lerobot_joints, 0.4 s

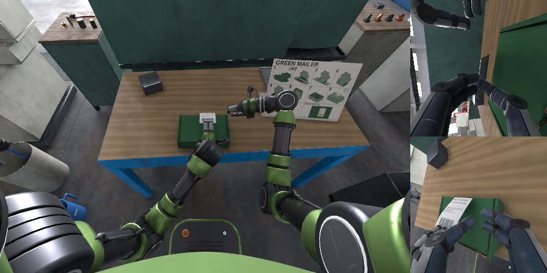R joints 9 16 104 75 -99 90, 606 -121 992, 40 50 -76, 24 -86 -44, 8, tips 0 -13 146, 12 12 147, -12 11 147. L joints -41 0 117 -24 -87 36, 557 -14 971, 98 1 -21, -21 0 -98, 0, tips 0 6 145, 12 -7 146, -12 -7 146. Torso joints 599. Base. Head 0 58. Camera 102 -1 1590, 53 0 -85, 0 -100 0
{"right_j1.pos": 9.3, "right_j2.pos": 16.4, "right_j3.pos": 104.1, "right_j4.pos": 74.8, "right_j5.pos": -98.6, "right_j6.pos": 89.7, "right_grip.pos": 6, "right_thumb_x.pos": 0.0, "right_thumb_y.pos": -13.1, "right_thumb_z.pos": 145.5, "right_index_x.pos": 11.5, "right_index_y.pos": 11.8, "right_index_z.pos": 146.5, "right_middle_x.pos": -11.5, "right_middle_y.pos": 11.5, "right_middle_z.pos": 146.6, "left_j1.pos": -41.0, "left_j2.pos": -0.1, "left_j3.pos": 117.1, "left_j4.pos": -24.1, "left_j5.pos": -86.7, "left_j6.pos": 36.4, "left_grip.pos": 0, "left_thumb_x.pos": 0.0, "left_thumb_y.pos": 6.4, "left_thumb_z.pos": 144.8, "left_index_x.pos": 11.5, "left_index_y.pos": -6.9, "left_index_z.pos": 146.1, "left_middle_x.pos": -11.5, "left_middle_y.pos": -6.9, "left_middle_z.pos": 146.0, "t1.pos": 598.5, "forward.pos": 0.0, "left.pos": 0.0, "turn_left.pos": 0.0, "pan.pos": 0.0, "tilt.pos": 58.0}

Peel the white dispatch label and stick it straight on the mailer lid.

{"right_j1.pos": 9.1, "right_j2.pos": 16.4, "right_j3.pos": 104.1, "right_j4.pos": 74.7, "right_j5.pos": -98.4, "right_j6.pos": 89.7, "right_grip.pos": 6, "right_thumb_x.pos": 0.0, "right_thumb_y.pos": -13.3, "right_thumb_z.pos": 145.6, "right_index_x.pos": 11.5, "right_index_y.pos": 11.7, "right_index_z.pos": 146.8, "right_middle_x.pos": -11.5, "right_middle_y.pos": 11.8, "right_middle_z.pos": 146.8, "left_j1.pos": -40.1, "left_j2.pos": 0.6, "left_j3.pos": 115.4, "left_j4.pos": -18.9, "left_j5.pos": -92.2, "left_j6.pos": 35.9, "left_grip.pos": 0, "left_thumb_x.pos": 0.0, "left_thumb_y.pos": -0.1, "left_thumb_z.pos": 141.8, "left_index_x.pos": 11.5, "left_index_y.pos": -0.6, "left_index_z.pos": 143.5, "left_middle_x.pos": -11.5, "left_middle_y.pos": -0.5, "left_middle_z.pos": 143.5, "t1.pos": 598.6, "forward.pos": 0.1, "left.pos": 0.0, "turn_left.pos": 0.0, "pan.pos": -0.1, "tilt.pos": 58.0}
